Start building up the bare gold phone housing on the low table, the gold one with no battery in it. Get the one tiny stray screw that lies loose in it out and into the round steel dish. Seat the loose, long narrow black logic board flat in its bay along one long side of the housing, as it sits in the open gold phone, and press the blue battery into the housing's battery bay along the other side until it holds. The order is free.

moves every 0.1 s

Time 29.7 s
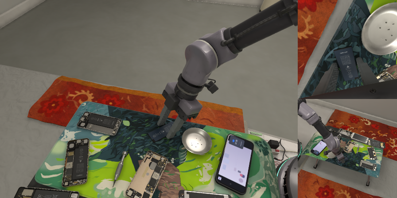C549 R512626333470594483549500413044e590511322

R500485500501499500500
R500472500502497499540
R501476500505492498540
R501489499508486497540
R500497500509484497540
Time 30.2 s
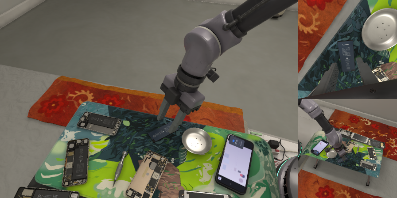C549 R512618333474596487559505420044e585499321

R500499500510484497540
R501500500510484497540
R500500501510484497522
R500501500510484497500
R500501500511484497500
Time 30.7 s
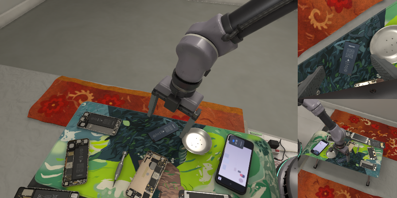C549 R512618333482598499583515446106e584500316

R500501501511484497500
R499500500510484497500
R499500500510484497500
R500500500510484497500
R500501501510485498500
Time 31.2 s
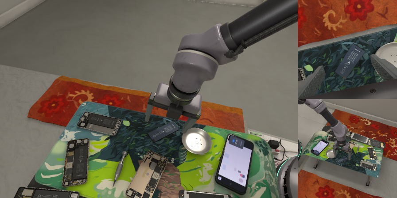C549 R512618333485598511595517475106e583501311

R499500501510485498500
R498500500510484497500
R499500501510484497500
R499500501510484498500
R498500500510484498500
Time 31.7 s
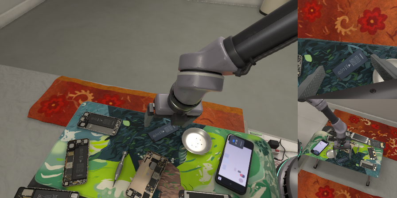C549 R511618334484595526598514511106e582500306

R498500500511484497500
R499500500511484497500
R498499501510485498500
R498500501510485498500
R498504500509486498500
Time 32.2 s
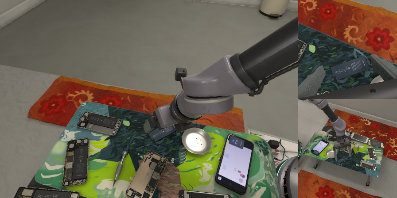C549 R510618334479590538591504542106e581500302

R498508500508488498500
R499507500505493499500
hold
hold
hold
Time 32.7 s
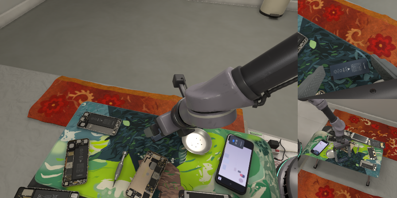C549 R510620334476588541587500550106e582503300

R500507500
R500513500499500500500
R500513500
R500510500
R499506500500500500500
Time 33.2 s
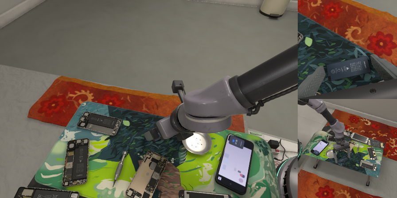C549 R510626334477588540587500550106e584510300

hold
hold
hold
R500500500500500500496
hold
R500500500500500500496
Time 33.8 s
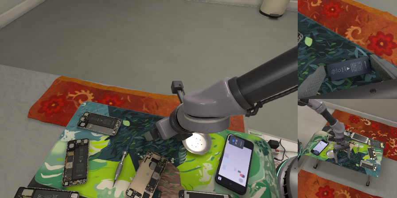C549 R510626334477588540587500550102e585512300

R500500500500500500496
R500500500500500500496
R500500500500500500496
R500500500500500500496
hold
R500500500500500500496
R500500500500500500505
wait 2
R499487498500499500500
